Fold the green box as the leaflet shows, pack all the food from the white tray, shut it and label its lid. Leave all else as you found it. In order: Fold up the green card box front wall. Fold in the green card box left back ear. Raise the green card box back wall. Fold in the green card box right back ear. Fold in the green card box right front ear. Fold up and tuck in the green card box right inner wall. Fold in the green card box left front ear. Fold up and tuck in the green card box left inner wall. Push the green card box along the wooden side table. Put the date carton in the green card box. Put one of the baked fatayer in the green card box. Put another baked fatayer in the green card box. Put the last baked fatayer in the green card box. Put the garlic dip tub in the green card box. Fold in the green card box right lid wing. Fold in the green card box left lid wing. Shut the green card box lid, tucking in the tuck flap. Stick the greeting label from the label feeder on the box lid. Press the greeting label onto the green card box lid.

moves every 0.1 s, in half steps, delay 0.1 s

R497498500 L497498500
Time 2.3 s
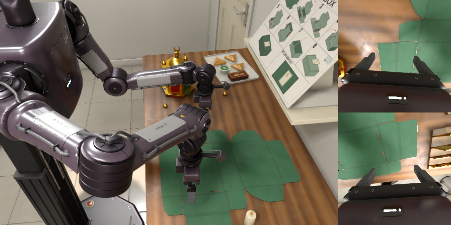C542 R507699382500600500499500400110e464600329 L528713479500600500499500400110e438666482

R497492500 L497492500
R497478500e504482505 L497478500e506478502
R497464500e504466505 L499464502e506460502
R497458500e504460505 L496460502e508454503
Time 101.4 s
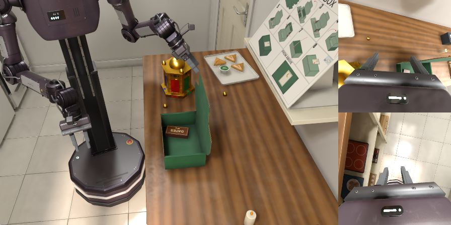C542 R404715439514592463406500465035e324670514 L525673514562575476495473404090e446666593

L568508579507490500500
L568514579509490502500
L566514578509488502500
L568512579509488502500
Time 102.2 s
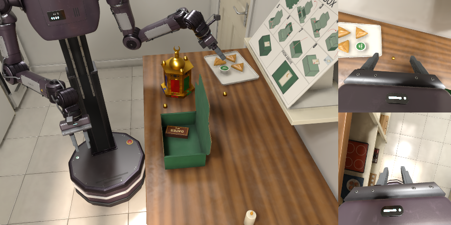C542 R404716438514592463406500465035e324670514 L556678548562579495511485402090e447670580

L565516580509490502500e553478540
L556520582508492503500e545478539
L545528587506492505500
L528540589504494508500
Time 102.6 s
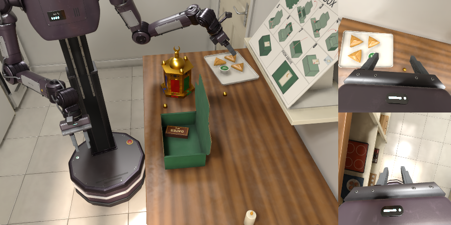C542 R404716439514592463406500465035e324670514 L570684566559580504518492402090e458666587

L515548589503496510500
L508552589502498511500
L508554589502498511500
L508554589502498511500
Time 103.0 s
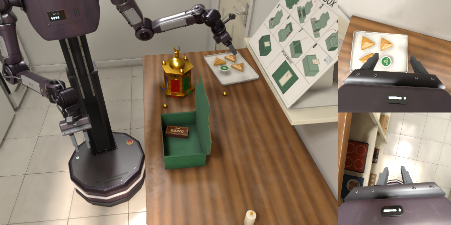C542 R404716438514592463406500465035e324670514 L575695586552585507521495402090e461663591

L508554589502498511500
L508554589500498510500
L507554590503498510500
L508552589503496510500
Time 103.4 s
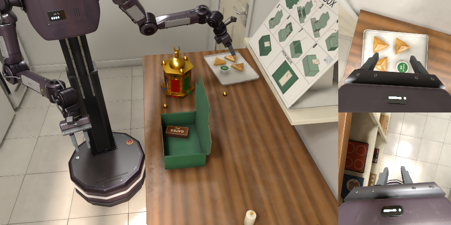C542 R404716439514592463406500465035e324670514 L577708606545589508523498403090e465659597

L507548583501496508500
L503528550501498506500
L498506516
hold
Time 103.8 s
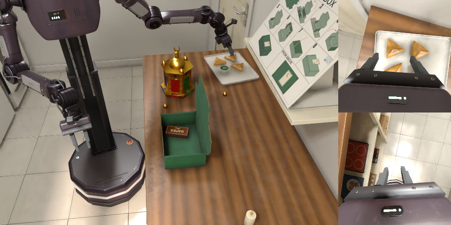C542 R404715439514592463406500465035e325670514 L579717620539591510525500403090e472653601

L496496499
hold
hold
L500500500
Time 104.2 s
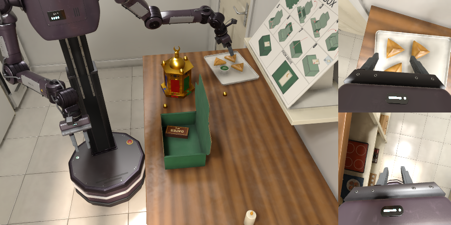C542 R404716438514592463406500465035e325670514 L579716619540591510525500403090e472653601

hold
hold
hold
L516532499
L532564501500498500500
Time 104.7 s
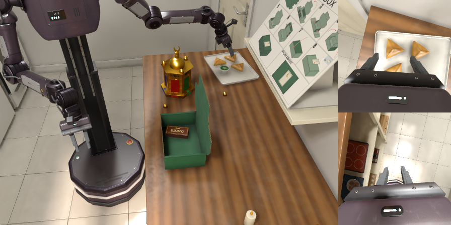C542 R404716438514592463406500465035e325670514 L579717619540591510525500403090e472653601

L532568504500496500500
L525554507
L511528506
hold
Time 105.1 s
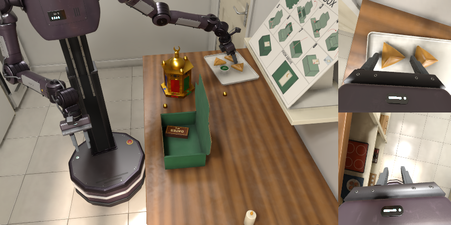C542 R405716438514592463406500465035e325670514 L586731620539591511526500403090e484646597

hold
L493500502500500500497
hold
hold
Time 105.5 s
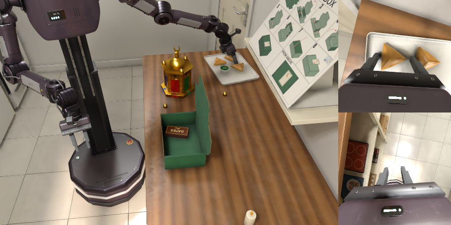C542 R404716439514592463406500465035e324670514 L587731620540591511526500403090e485645597

L496500499500500500496
hold
L496500502500500500497
hold
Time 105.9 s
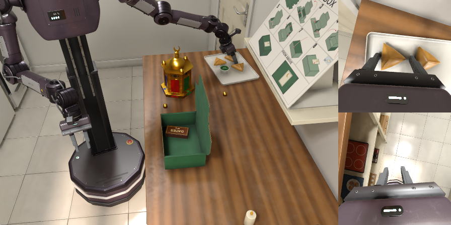C542 R404716438514592463406500465035e324670514 L587731620540591511526500403083e485646597

L496500502499500502497
hold
L496500499500500500497
hold
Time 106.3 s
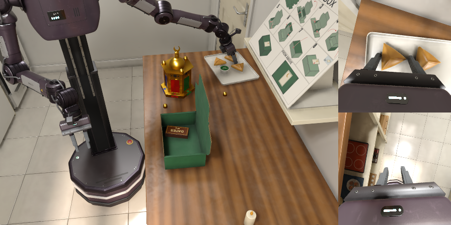C542 R404716438514592463406500465035e324670514 L587731620539591511526500403077e485645596

L496500499500500500497
hold
L497500500500500500497
hold
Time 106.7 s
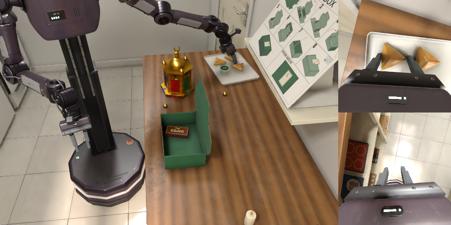C542 R404716438514592463406500465035e325670514 L587731620540591511526500404071e485645597

L497500500500500500497
hold
L496500502
L496500502500500500497
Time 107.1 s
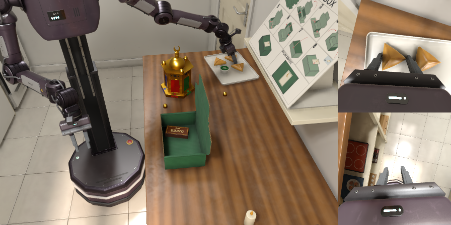C542 R404716438514592463406500465035e325670514 L587731620540591511526500403069e485645596

hold
hold
L497500500500500500497
hold
L497494500
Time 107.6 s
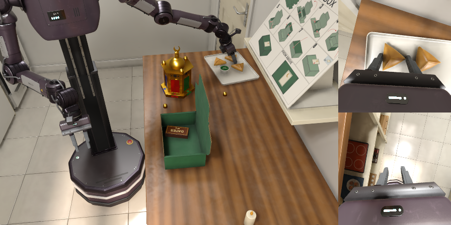C542 R404716438514592463406500465035e324670514 L587731620540591511526500403066e485645596

L495466496
L496432489501502498497
L489416469502506497496
L482420441503510492500
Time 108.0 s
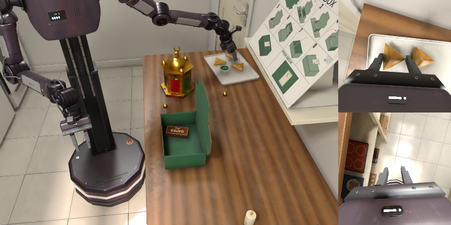C542 R405716439514592463406500465035e324670514 L587724619540591511526500403063e481648599

L479430421504512491500e454532501
L478442410506514492500
L479448409507516490497
L477448407506516489496
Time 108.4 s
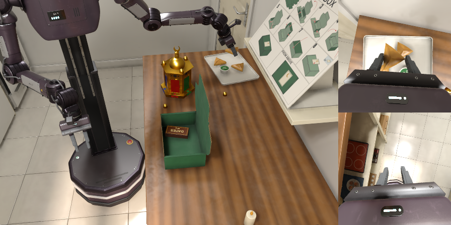C542 R404716438514592463406500465035e325671514 L582709603546588511517503402061e470655599

L476446409504514491508
L476446409504514491500
L478446410506516489508
L478448410506516489500
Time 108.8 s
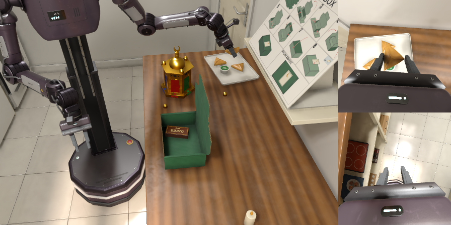C542 R404716438514592463406500465035e324670514 L577697583554584509506507400059e463660597

L478448410504514491500
L476446409504514491500
L475446411507516490508
L473448409506516489500
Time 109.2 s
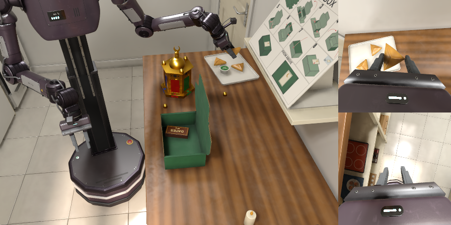C542 R404716438514592463406500465035e324670514 L573686562561579506496511401059e462661595

L465452411503516490500
L454460415500518493500e503500492
L436472422499520494500e489508492
L424482428495522496500e474514495
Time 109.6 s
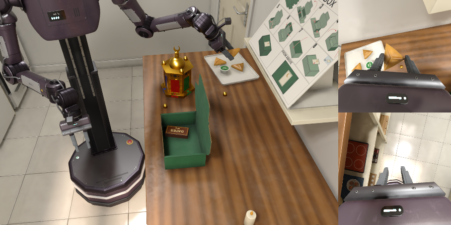C542 R404715438514592463406500465035e324670514 L565676542567575501484515402058e463661594

L419488431494522498500e468512499
L416488432494522498500e472506504
L416490432495524496500e479504511
L419490431495524496500e486498515
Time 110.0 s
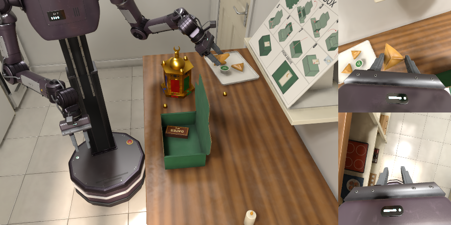C542 R404716438514592463406500465035e324670514 L548673526568573487468512406059e457663594

L419490431494522498500e498492519
L418490430494522498500e513484522
L416492432494522498500e524482521
L416494432494522501500e527488508
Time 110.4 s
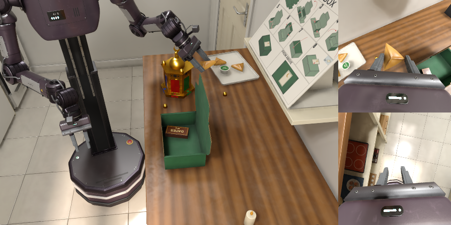C542 R404716438514592463406500465035e324670514 L530671510566570473453510412059e456661599

L418502433494520508500e497514470
L421514432492516517500
L429528428496512522500
L440538424501510526500
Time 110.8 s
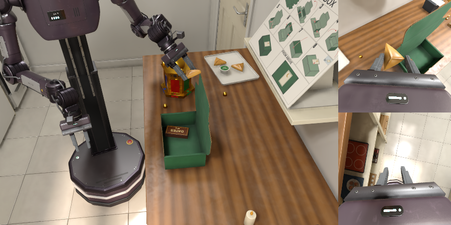C542 R404716439514592463406500465035e324670513 L512672495556572460440502420059e456663595

L460546417506512522500
L478552413509514514500
L492556414513516510500
L498556416514516508500
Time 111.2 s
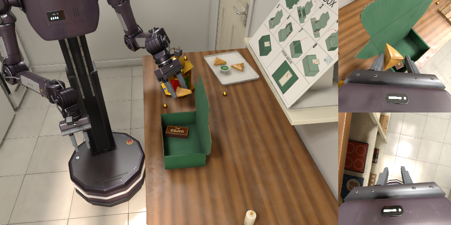C542 R404716438514592463406500465035e324670513 L503682476541582459433496425059e452670575

L497556415512516507500
L494556415512516507500
L494556415513516510500
L497554415511514508500
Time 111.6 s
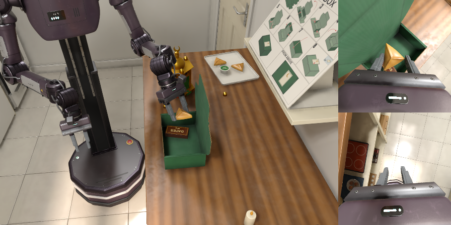C542 R404716438514592463406500465035e324670514 L502696457531588464425499434059e460667558

L497554415512514507500
L498552423512514507500
L498530453506508505500
hold
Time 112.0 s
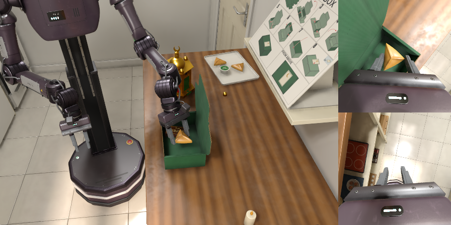C542 R404716438514592463406500465035e324670514 L502708437521593470418500443059e466660539

hold
hold
hold
hold
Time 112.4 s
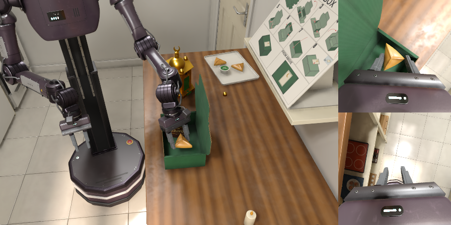C542 R404715439514592463406500465035e324670514 L501709436520593470417500444059e466659537

L500500500
L500500500
hold
hold
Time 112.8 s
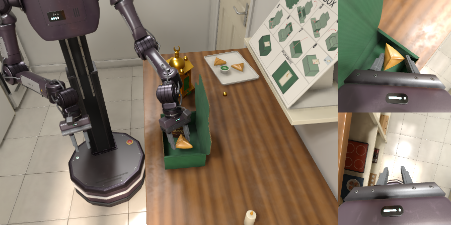C542 R404716438514592463406500465035e324670514 L502710435520593471417500444059e467659537

hold
hold
L499532502503500502500
L499566502506500505500
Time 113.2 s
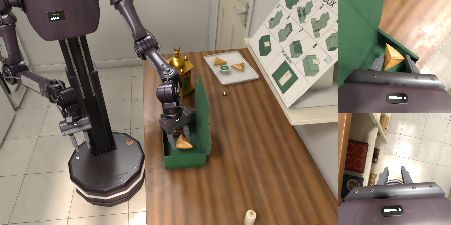C542 R404716438514592463406500465035e324670514 L502710435520593471417500444059e467659537

L499576502506500505500
L499570502506500505500
L498556503
L496542505501502498521
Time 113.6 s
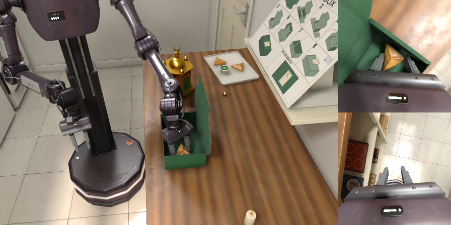C542 R404716438514592463406500465035e324670514 L502726435516596476417500444059e467656533

L498522503
L496504502500500500500
hold
hold
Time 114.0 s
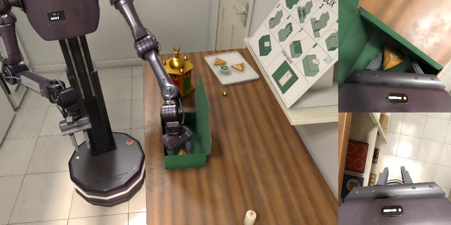C542 R404716439514592463406500465035e324670514 L502732435516596476417500444079e467655531

L499498502
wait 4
L498496503
hold
hold
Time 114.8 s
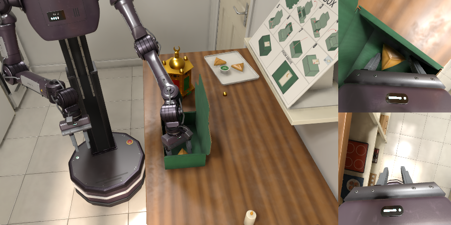C542 R404716438514592463406500465035e324670514 L502732435516596476417500444080e467655531

hold
L498458503e508498503
L498418506
L498402513498498499500
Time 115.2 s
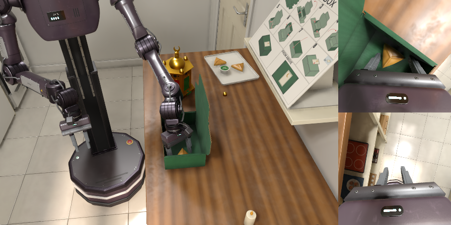C542 R404716438514592463406500465035e324670514 L502725436516596476417500444080e468656532

L498406526496496499510
L502426557494490498500
L506452585492484497500
L507468600491482496500
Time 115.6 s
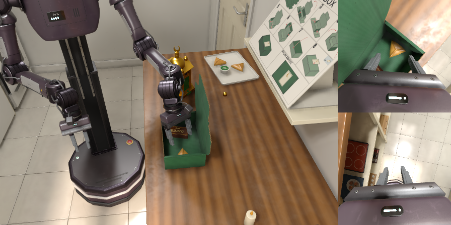C542 R404716438514592463406500465035e324670514 L502708445519595474420499440080e465661540

L509474604490482493500
L509478604490482493500
L507478603491480496500
L505478602491480496500
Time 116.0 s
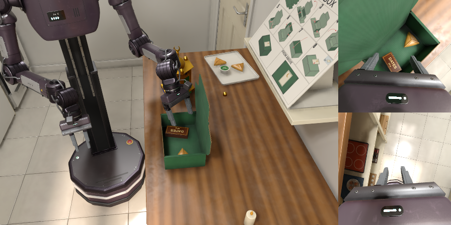C542 R404716439514592463406500465035e324670514 L505703467527591470429498429090e457669560

L507478603489482494500
L507478603490482493500
L510476603492482494500e470490583
L521474599494482491500e480484576
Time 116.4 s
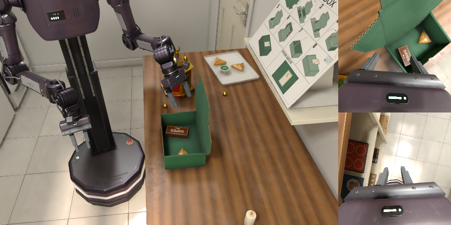C542 R404716438514592463406500465035e324670514 L507698490536587467440495420090e447670580

L533472593500484487500e489478574
L546470588504486485500e500478566
L556470582505484484500e512476554
L566474575505480486500e509488527
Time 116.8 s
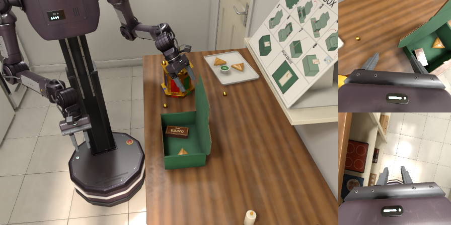C542 R404716438514592463406500465035e324670514 L516692510548583472450500414090e444665596

L575476567503476492500e504502495
L581478562501472496500e506510472
L582480560500470497500e517514465
L584482558498470499500e527512465
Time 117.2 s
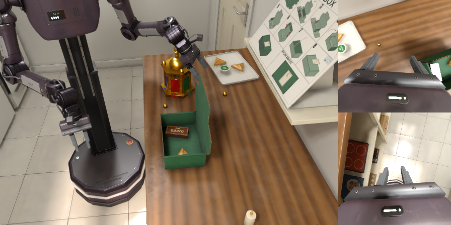C542 R404716438514592463406500465035e325670513 L533687525557581483467503406090e444665596

L585482560498470499500
L583484563498470499500
L578492566498470499500
L567508571499474502500
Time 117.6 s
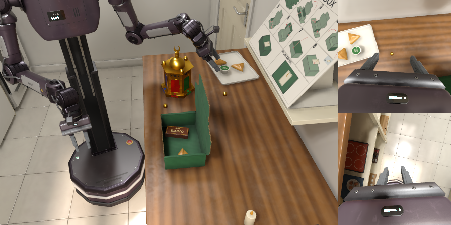C542 R404716438514592463406500465035e324670514 L552685538559581496490502401090e451667589

L556526578498480506500
L547538581498484509500
L541544581498488509500
L540546580500488507500e527486521
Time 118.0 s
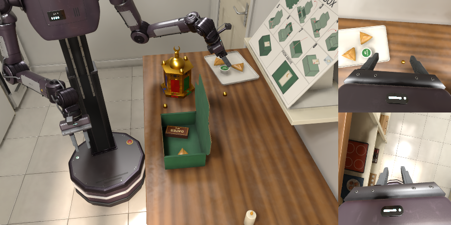C542 R404716438514592463406500465035e324670514 L565692555555584503505501400090e457666588

L538548582498486509500e530482523
L540548583498488509500
L538548582498488509500
L538548582498488509500
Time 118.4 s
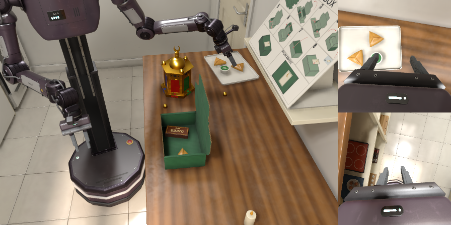C542 R404715439514592463406500465035e324670514 L575703573548587507514500401090e463662591

L540546580498488509500
L540546580498486509500
L535544577500488507500
L519524547499494504500
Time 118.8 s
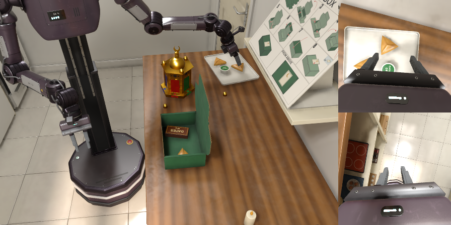C542 R404716438514592463406500465035e324670514 L584714591541591510524500403090e473656593

L504504515
hold
hold
hold
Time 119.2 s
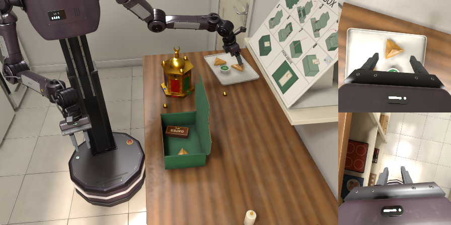C542 R404716438514592463406500465035e324670514 L586716595539591510525500403090e477654593

hold
L500500500
hold
hold
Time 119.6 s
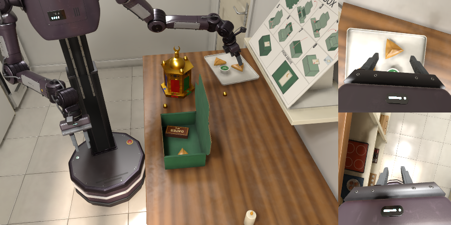C542 R404716439514592463406500465035e324670514 L586717594539591510525500403090e477654593

hold
L512532501500498500500
L526564505
L530566507
L524552508
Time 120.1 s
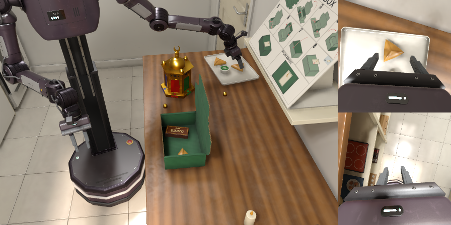C542 R404716439514592463406500465035e324670514 L589724595539592510526500403090e482651591

L512528507
hold
hold
L493500502500500500497
